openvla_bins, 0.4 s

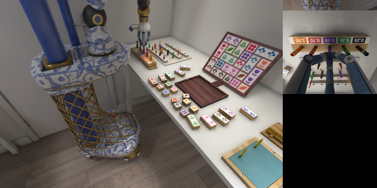R 17 -349 1015, 2 75 66, 8 -66 75, 3, tips 0 -10 146, 8 4 146, -8 4 146. Base. Camera 1312, -2 -76 -65

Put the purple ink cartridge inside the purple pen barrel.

129 125 126 128 128 128 16 128 122 129 133 131 129 123 131 129 128 128 128
